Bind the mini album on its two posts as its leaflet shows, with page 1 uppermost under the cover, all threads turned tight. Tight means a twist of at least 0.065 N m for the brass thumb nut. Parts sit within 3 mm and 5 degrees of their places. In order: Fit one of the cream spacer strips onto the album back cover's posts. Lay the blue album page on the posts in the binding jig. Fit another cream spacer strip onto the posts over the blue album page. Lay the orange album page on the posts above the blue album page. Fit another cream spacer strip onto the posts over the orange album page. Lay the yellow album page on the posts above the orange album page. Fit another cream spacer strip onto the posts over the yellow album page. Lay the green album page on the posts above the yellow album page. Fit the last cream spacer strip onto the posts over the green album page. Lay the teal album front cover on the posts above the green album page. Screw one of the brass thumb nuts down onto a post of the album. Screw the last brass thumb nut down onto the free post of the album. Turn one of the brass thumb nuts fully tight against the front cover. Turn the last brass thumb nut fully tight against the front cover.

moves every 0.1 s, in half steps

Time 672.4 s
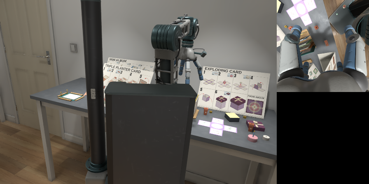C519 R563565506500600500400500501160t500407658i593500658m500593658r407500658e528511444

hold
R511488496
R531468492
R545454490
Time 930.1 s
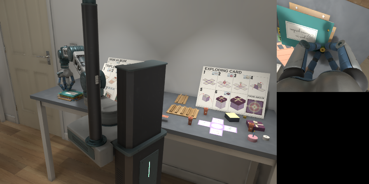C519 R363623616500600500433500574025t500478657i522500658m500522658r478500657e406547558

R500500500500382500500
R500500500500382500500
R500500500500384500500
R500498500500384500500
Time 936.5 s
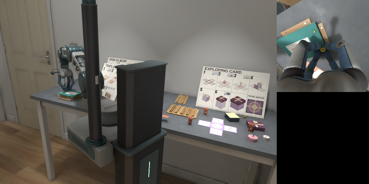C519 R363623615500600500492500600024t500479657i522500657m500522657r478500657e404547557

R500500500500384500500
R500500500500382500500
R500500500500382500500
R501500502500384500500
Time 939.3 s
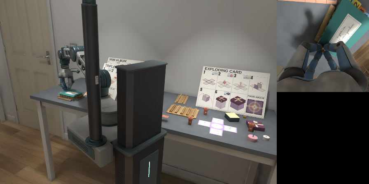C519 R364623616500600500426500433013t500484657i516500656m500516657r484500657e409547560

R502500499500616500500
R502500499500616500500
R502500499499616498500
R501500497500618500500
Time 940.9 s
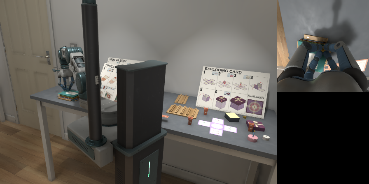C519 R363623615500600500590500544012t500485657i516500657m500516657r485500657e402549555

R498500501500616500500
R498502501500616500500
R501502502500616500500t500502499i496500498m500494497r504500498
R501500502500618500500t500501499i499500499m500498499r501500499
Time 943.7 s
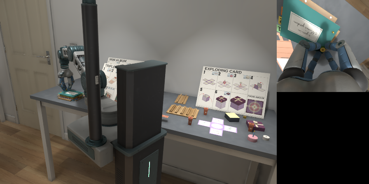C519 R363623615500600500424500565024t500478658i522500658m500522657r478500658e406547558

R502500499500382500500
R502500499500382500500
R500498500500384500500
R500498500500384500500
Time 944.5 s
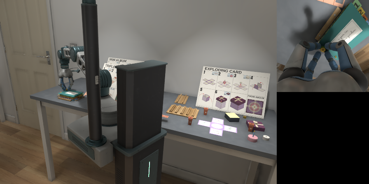C519 R363623615500600500457500410024t500478658i522500658m500522657r478500658e409548561

R500500500500382500500
R500500500500384500500t500505500i495500500m500496500r506500500
R500502500500384500500
R500502500500408500500t500505500i495500500m500496500r506500500
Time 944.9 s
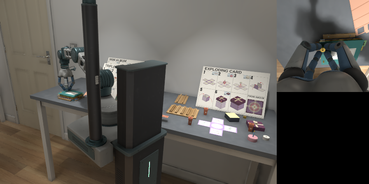C519 R364623615500600500538500408017t500482658i518500658m500519657r482500658e411549561

R500502500500454500500t500505500i495500500m500495500r506500500
Rt500501500i495500500r501500499
Rt500502499i498500499m500499499r503500498
R500502500500500500500t500505497i493500496m500495497r508500496
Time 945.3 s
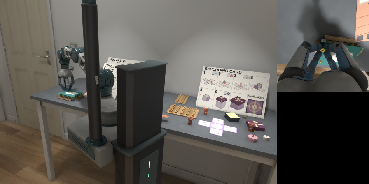C519 R364623615500600500549500413014t500483658i516500658m500517658r483500658e411549562

Rt500508496i489500494m500491495r513500494
Ri489500494m500490495r513500494
R502500499500508500500t500505498i491500496m500493497r510500496
R502500499500550500500
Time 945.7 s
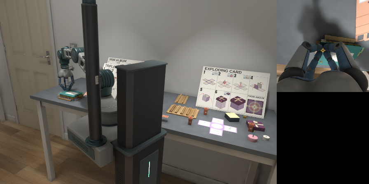C519 R363624615500600500547500412012t500485657i515500657m500516657r484500658e411549562

R500500500500594500500
R500500500500616500500t500506497i490500495m500492496r511500494
R500500500500620500500t500507496i489500494m500491495r512500493
R500500500500622500500t500508496i488500493m500490495r513500493
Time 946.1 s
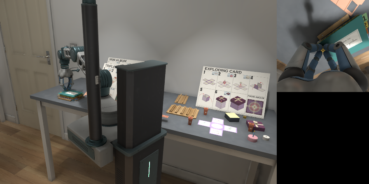C519 R364623615500600500462500407011t500485657i515500657m500515656r485500657e409548561

R500500500500622500500
R500500500500622500500t500507497
R500502500500622500500
R500502500500620500500
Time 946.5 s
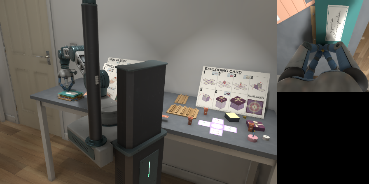C519 R364623615500600500404500471010t500486657i515500657m500515656r485500657e408547559

R500502500500620500500t500503499i493500497m500495498r508500496
R500502500500622500500
R500502500500622500500
R500502500500622500500
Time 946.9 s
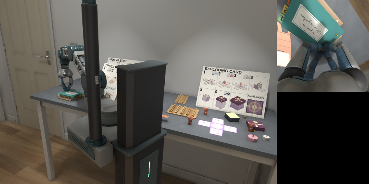C519 R364623615500600501417500556010t500486657i515500657m500515656r486500657e406546558

R500502500500622500500
R500504500498620501500
R500504500498620501500t500503498m500496498r506500497
R500506500500622500500i495500498r505500498
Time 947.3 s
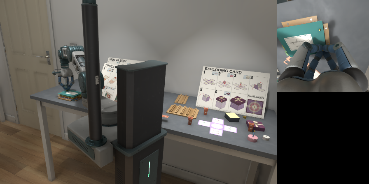C519 R364623615500600500491500600006t500487656i512500655m500513655r489500655e405547557

R500508500500622500500m500497498r505500498
R501508502500622500500
R501508502497622499500
R500510500497622499500t500503499i496500498m500496498r505500498
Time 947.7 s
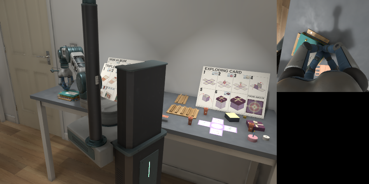C519 R363623615500600500572500569006t500488656i510500655m500512655r490500655e403548556

R501508502500622500500t500504498i495500497m500495497r506500497
R500508500500620500500i494500497m500493497r507500496
R500508500500620500500t500505498i493500497r508500496
R501508502500622500500
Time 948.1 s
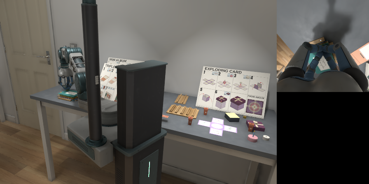C519 R364623615500600500599500488004t500488655i510500655m500512655r490500655e402549554

R501508502499614498500
R500508500499572498500
R500508500500528500500
hold
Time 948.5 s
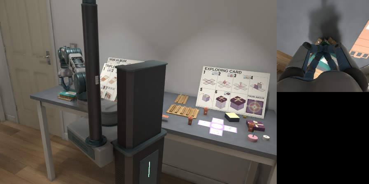C519 R363622615500600501585501447004t500488656i510500655m500512655r490500655e401550554

Rt500501502i505500503m500500503r499500503
hold
Rt500488501i514500502m500512501r485500502
R500512500t500488500m500511500r483500501
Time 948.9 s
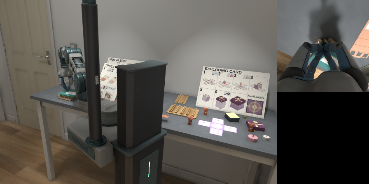C519 R364623615500600501585501447016t500483657i518500657m500518658r489500655e401550554

Rr481500502
Rr482500503
Rr496500501
Rr502500500
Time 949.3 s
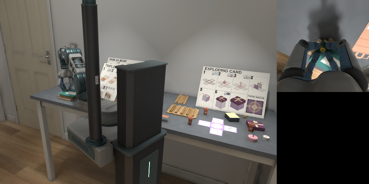C519 R364624615500600500585500447029t500476658i524500657m500524658r472500657e401550554

R501494502r505500500
R500484500
R505470497t500494500i505500500m500505500r496500500
R513456494
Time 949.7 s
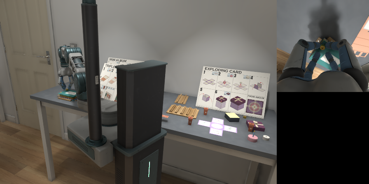C519 R364619615500600500585500448034t500473658i526500657m500526658r473500657e402549553

R535440485499498498500r496500500
R567426472m500502500
R594418459501496497500e540412432
R604416454505494496500
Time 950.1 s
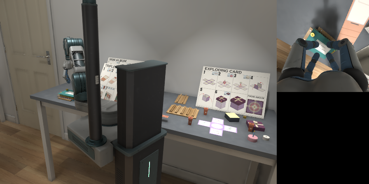C519 R379604609501600502586500449040t500470658i529500657m500529658r471500657e408535544

R605418456505494493500
R609420459505496491500
R612420460506496490500
R611422458506494488500
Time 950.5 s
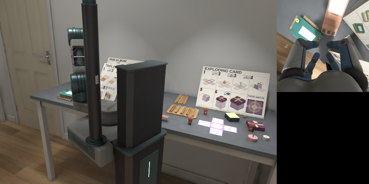C519 R399588601504600506588499452040t500470658i529500657m500529658r471500657e417520528

R613426459507492488500
R617430462507492488500
R618432463507494488500
R619434465506494486500
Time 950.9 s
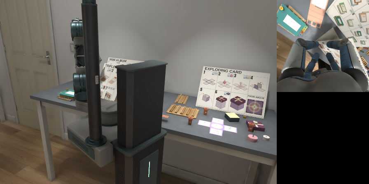C519 R426570591512598514590495457040t500470658i529500657m500529658r471500657e426512516

R622440468506492486500
R626446471506492486500
R629450473505492487500
R632456479504492489500
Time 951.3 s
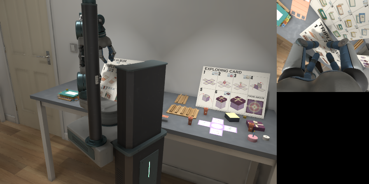C519 R453558585519596521592490463040t500470658i529500657m500529658r471500657e433510512

R636466483504494489500
R641474483502494490500
R639482484500492491500
R640492486501492493500
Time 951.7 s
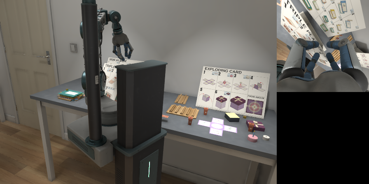C519 R482553582523595523594485468040t500470658i529500657m500529658r471500657e442510510

R642502485500492496500
R641510483499492498500
R638518482497492499500e583510489
R636526479496492500500
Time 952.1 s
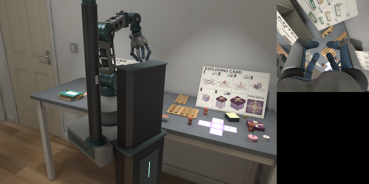C519 R508555578523595523595483473040t500470658i529500657m500529658r471500657e456511507

R635534475495492503500
R633538472494492505500
R631542468494492505500
R628546465492492506500
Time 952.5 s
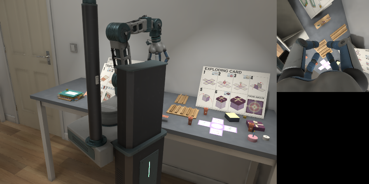C519 R536563572520596519597484480040t500470658i529500657m500529658r471500657e476511507

R624550463492492506500
R626552462490492507500
R626554457491494509500
R623554456491494509500
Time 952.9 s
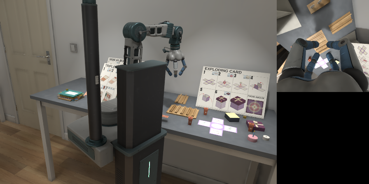C519 R563574563513598512598489486040t500470658i529500657m500529658r471500657e496510513

R622556453490494507500
R620558454490494507500
R618558454492494506500
R619560452492494506500
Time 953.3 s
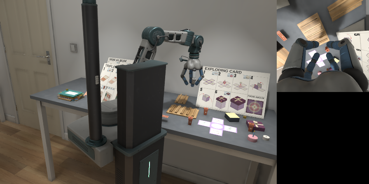C519 R591588551505600505600496492040t500470658i529500657m500529658r471500657e520515517

R618560450494494505500
R616562451493494503500
R613562450495496503500
R608562452496496502500
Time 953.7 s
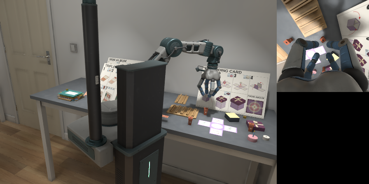C519 R615601539500600500600500496040t500470658i529500657m500529658r471500657e544528516

R593554458
R568544472499498498500
R540526485
R516510497
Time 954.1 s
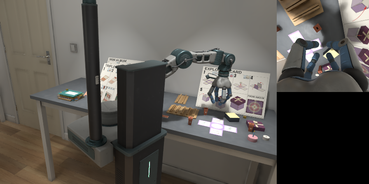C519 R628610533500600500600500498040t500470658i529500657m500529658r471500657e558542513

hold
hold
hold
hold
R500500500
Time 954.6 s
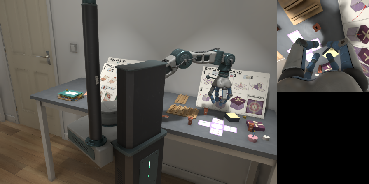C519 R628609533500600500600500497040t500470658i529500657m500529658r471500657e558542513

B498500501
B491500505
B481500511
B471500516
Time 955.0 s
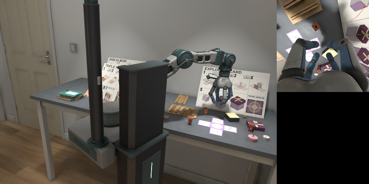C519 R630609533501600500600499499040t500470658i529500657m500529658r471500657e560542512

B462499520
R500500500 B454499525
B448499528
B442499531
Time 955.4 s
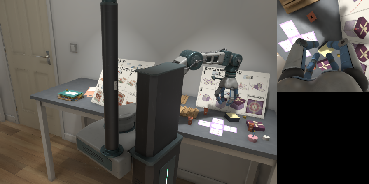C519 R639609531500600500600500507040t500470658i529500657m500529658r471500657e571542505

R500500500500498500500 B438498535
B435498537
B434498537
R500500500 B434498537
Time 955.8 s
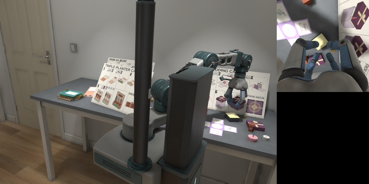C519 R652609530501600500598500519040t500470658i529500657m500529658r471500657e588542496

B436498536
B439498534
B444498531
B450498528
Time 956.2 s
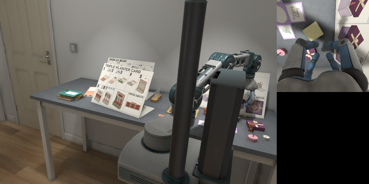C519 R665609530500600500596500529040t500470658i529500657m500529658r471500657e605542490

B457499523
B465499518
R500500498 B475499513
B485499509
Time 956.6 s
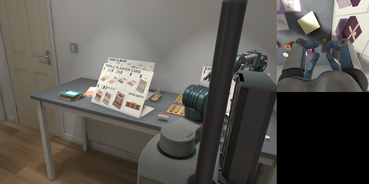C519 R672610531500600500594500535040t500470658i529500657m500529658r471500657e615542487

R498498500 B494500503
hold
hold
hold
